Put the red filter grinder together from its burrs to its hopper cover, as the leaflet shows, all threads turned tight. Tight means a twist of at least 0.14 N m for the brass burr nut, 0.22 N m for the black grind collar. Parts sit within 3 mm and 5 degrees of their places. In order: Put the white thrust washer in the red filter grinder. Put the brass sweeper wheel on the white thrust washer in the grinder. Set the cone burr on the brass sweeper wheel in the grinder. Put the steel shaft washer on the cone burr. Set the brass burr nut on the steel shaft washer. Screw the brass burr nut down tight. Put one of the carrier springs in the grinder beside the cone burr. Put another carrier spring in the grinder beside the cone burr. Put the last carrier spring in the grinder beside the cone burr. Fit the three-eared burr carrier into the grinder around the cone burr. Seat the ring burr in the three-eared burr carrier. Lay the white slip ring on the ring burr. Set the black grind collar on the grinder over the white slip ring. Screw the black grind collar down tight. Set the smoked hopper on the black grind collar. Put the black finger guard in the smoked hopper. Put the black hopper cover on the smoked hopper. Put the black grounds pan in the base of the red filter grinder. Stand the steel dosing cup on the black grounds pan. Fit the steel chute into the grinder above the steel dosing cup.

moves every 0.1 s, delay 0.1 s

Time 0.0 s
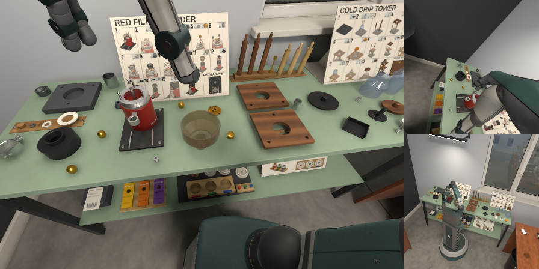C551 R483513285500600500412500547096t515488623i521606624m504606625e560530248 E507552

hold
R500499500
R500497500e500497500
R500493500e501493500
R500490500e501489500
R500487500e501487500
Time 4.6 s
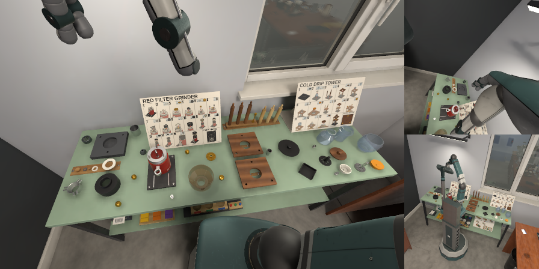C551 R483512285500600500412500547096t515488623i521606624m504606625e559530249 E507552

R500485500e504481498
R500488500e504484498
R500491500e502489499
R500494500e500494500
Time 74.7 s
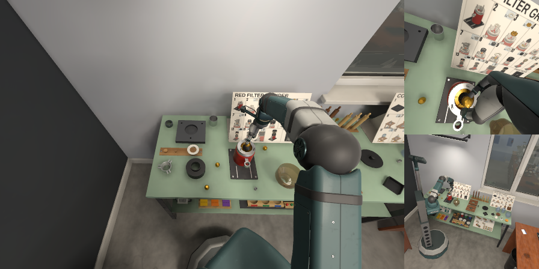C554 R555668362462580453550560562015t515526624i516569625m506544574e556566290 E549554

R502500492500556500500
R501500492500555500500i500493499
R498500492499555500500
R496500493499556500500
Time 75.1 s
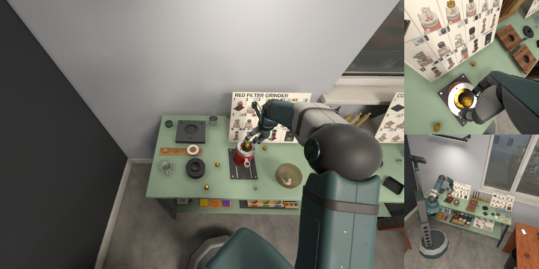C554 R556668362440580497580560505015t515526624i515569625m506544574e557560285 E549554

R496500494500556500500i501492499
R495500495500555500500
R493500496499555500500i501491499
R492500497499556500500
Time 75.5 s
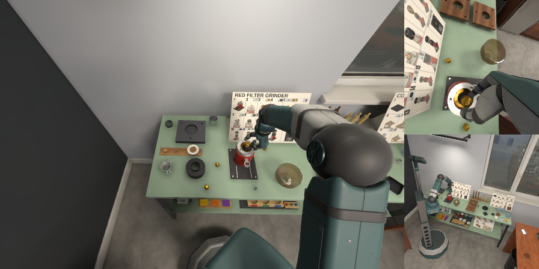C554 R555668361457580542557560444015t515526624i515569626m506544574e554555282 E549554

R493500499500552500500
R496500501500533500500i501492498
hold
hold
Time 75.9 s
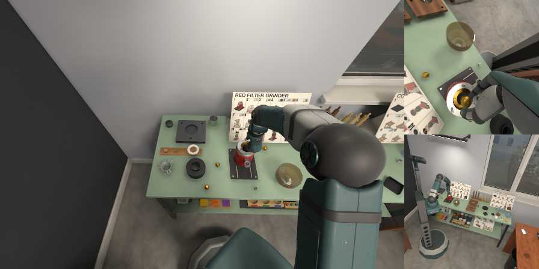C554 R555668361488580558515560421014t515526624i515567626m506544574e551555282 E549554

R499499502501500500500
hold
hold
R500497499
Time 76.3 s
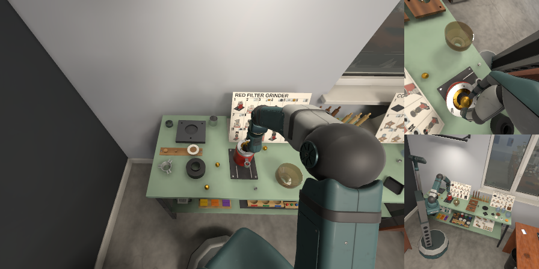C554 R555668361489580559515560421014t515526624i515567625m506544574e551555282 E549554

R501495497501496500500
R504496498500477500500
R507498502500456500500i501497499
R508499505500446500500i500502500
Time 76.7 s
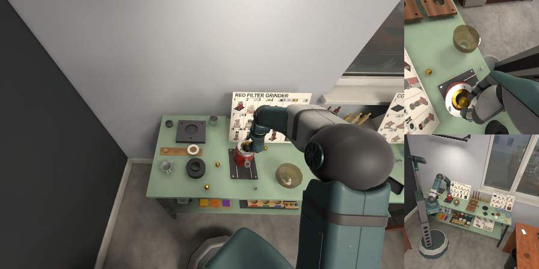C554 R556667360475580554533560427011t515526624i516561624m506544574e552553281 E549554

R507500506500444500500i500504501
R505500507500444500500i499504501
R503500508501444500500i499504501
R501500509501444500500i499503500
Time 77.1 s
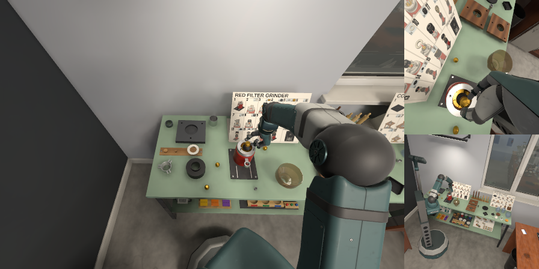C554 R557667361443580517576560476013t515526624i516565625m506544574e556556282 E549554

R499500509500445500500
R498500508500445500500i500501500
R496500507501444500500
R494500506501444500500
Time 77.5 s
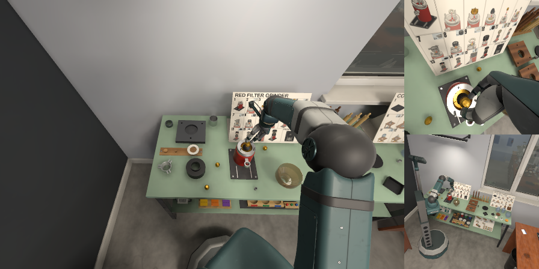C554 R557667363448580469569560541014t515527624i515567625m506544574e558562287 E549554

R493500505500444500500
R493501504500444500500
R492500502500445500500
R491500500500445500500
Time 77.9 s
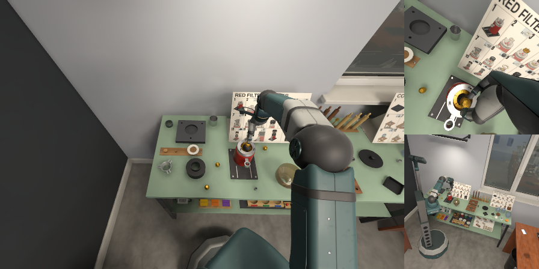C554 R555667364489580441515560578014t515526624i515567625m506544574e555568291 E549554

R491500498500445500500
R492500497500444500500
R493500495500444500500
R494500493500444500500
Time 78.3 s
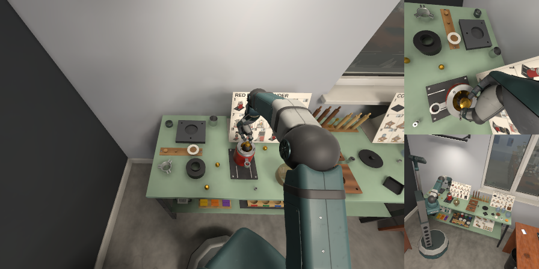C554 R553667363536580452452560564014t515526624i515567625m506544574e551569292 E549554

R496500492500444500500
R497499492500444500500
R499500491500444500500
R501500491500445500500
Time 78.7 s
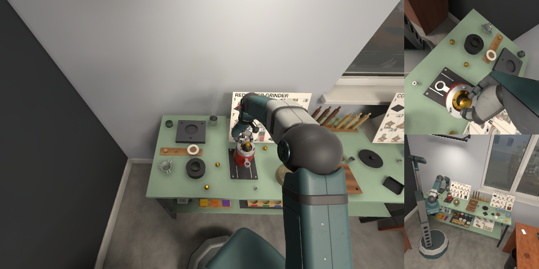C554 R552667362560580496420560506014t515526624i515567625m506544574e547565289 E549554

R502500492499445500500
R504499493499445500500
R506500493500444500500
R507500494500444500500
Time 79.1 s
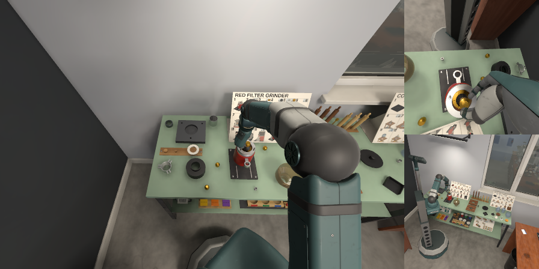C554 R553667360544580542442560445014t515526624i515567625m506544574e547558285 E549554

R507500496499448500500
R506501501499468500500
R502502505500493500500
R498502506500522500500
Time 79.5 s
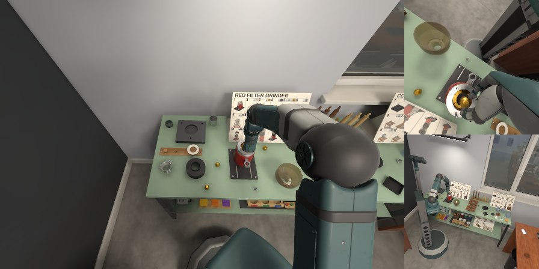C554 R554667360513580558483560422014t515526624i515567625m506544574e549555282 E549554

R496501505500544500500
R496501504500554500500
R496500505501557500500i500497500
R497500506501557500500
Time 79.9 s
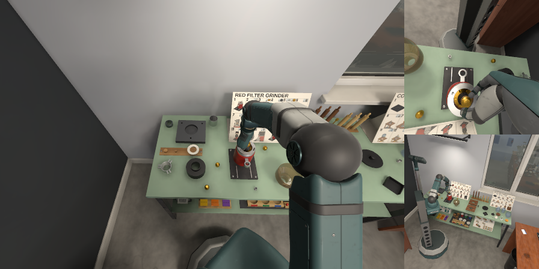C554 R554668361545580539440560447015t515526624i515569626m506544574e548558285 E549554

R499500506500556500500
R500501506500557500500i500497499
R502500506501557500500i500497499
R503500506501556500500i500497499
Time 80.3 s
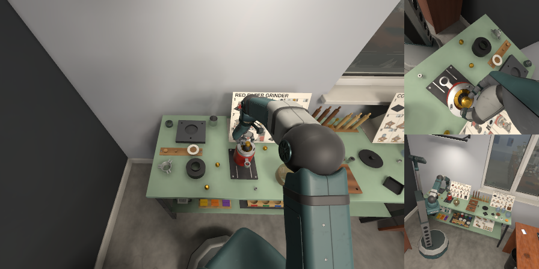C554 R554668362560580498420560501015t515526624i515568626m506544574e548564289 E549554

R504500505500556500500i500496499
R505500505500557500500
R506500503501556500500
R507500502501557500500i500495500
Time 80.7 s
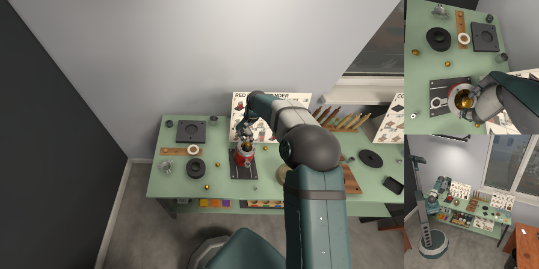C554 R554668362534580450455560566015t515526624i515568625m506544574e551569292 E549554

R508500500500557500500
R508500499500557500500
R507500497500556500500i500494499
R506500495500556500500
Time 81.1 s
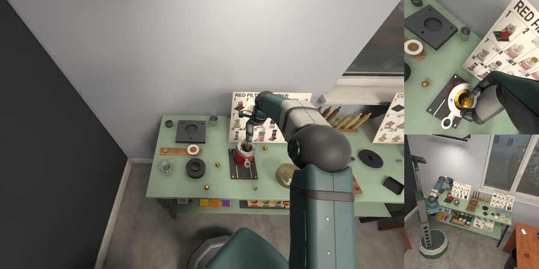C554 R555668363486580442519560578015t515526624i515569626m506544574e554568291 E549554

R505501493500556500500
R504500492499556500500i500493498
R502500492499557500500
R500501492499556500500
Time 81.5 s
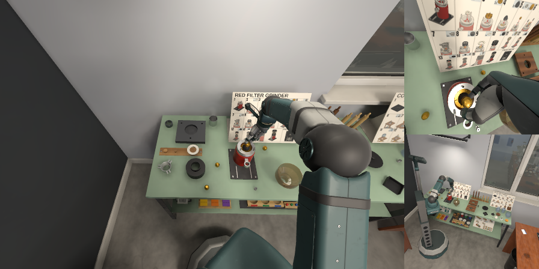C554 R555668362447580472570560538015t515526624i515569626m506544574e557563288 E549554

R498500492499556500500
R496500492500557500500i501492498
R495500493500557500500
R494500494499556500500
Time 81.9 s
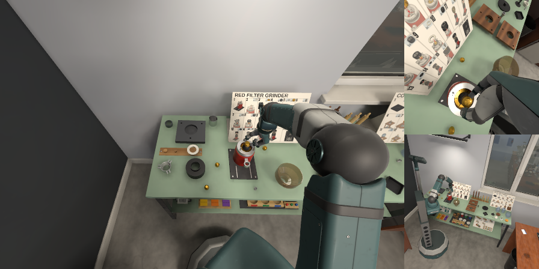C554 R555668361443580521575560473015t515526624i515569625m506544574e556557284 E549554

R493500496499556500500i501491498
R493500498500556500500
R494500499500552500500
R496499501500533500500
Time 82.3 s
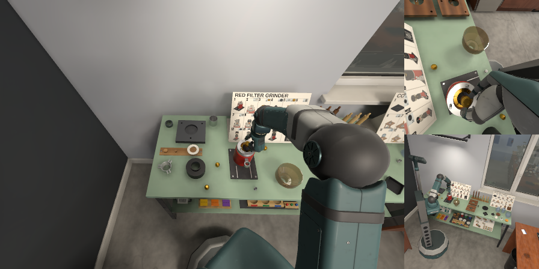C554 R555668361477580556530560426015t515526624i515568625m506544574e552555282 E549554

R498499502500513500500i501492499
hold
hold
R500497499
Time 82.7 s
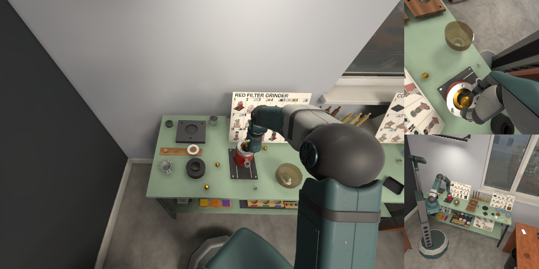C554 R555668361489580559515560421014t515526624i515567625m506544574e551555282 E549554

R501496496501496500500
R504496498500476500500
R507498502500456500500
R508500505500446500500i500501500
